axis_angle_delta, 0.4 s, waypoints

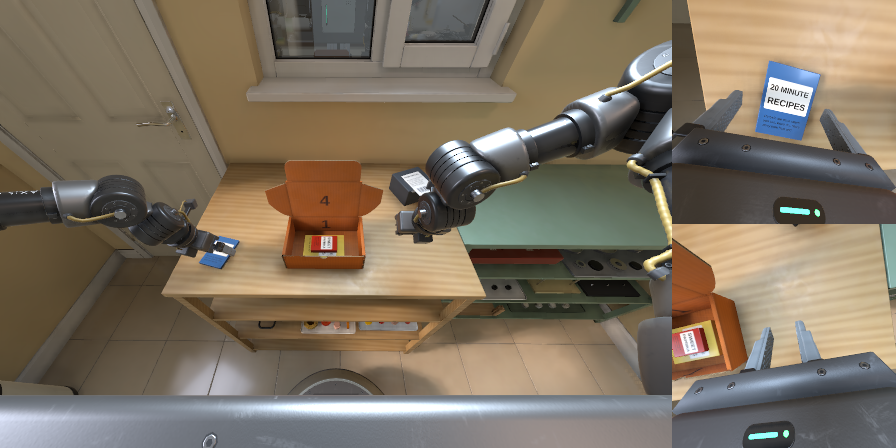R 501 -197 121, 46 0 -89, -1 -100 0, 32. L 506 369 32, 33 -8 -94, -24 -97 0, 109. Base. Head 0 50. Camera 126 0 598, 64 0 -77, 0 -100 0

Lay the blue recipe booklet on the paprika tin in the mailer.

right position: 0.1 0.0 0.0
left position: 0.2 -0.5 -2.0; rotation: -0.45 0.01 -0.89 1.1; gripper: 7.2
base: 0.0 0.0 0.0
head: 0.1 0.0
